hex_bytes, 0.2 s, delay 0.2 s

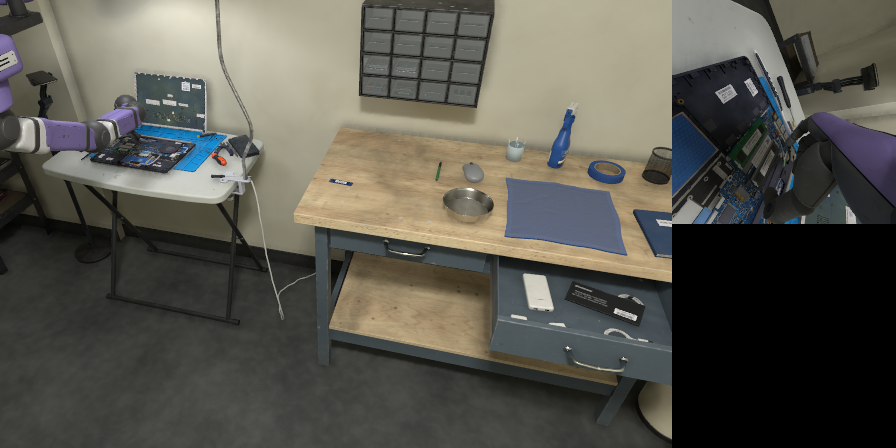R -821 924 1761, 17 87 45, -96 3 29, 39, tips 15 8 117, 15 87 117, 7 37 86, -9 31 78, -18 32 70. Base. Camera 1042, 0 61 79, 100 0 0

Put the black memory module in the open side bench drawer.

8027F882580080080093C800800800800800800800800800800800800800800800800800800
